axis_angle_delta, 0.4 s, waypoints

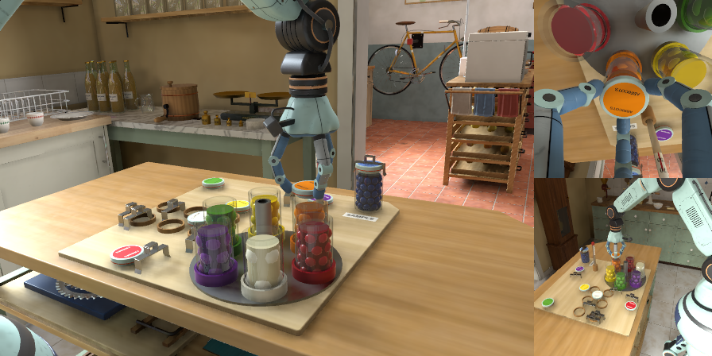R 495 -196 130, 1 0 -100, 64 77 0, 50, tips 0 -32 146, 30 18 147, -27 16 146. Base. Camera -143 -511 366, 81 51 -30, 52 -85 -4

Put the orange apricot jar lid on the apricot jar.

position: -0.1 0.1 -1.0; gripper: 3.6; thumb: 0.0 1.0 -0.3; index: -1.4 -1.0 -0.4; middle: 1.2 -0.7 -0.4
base: 0.0 0.0 0.0
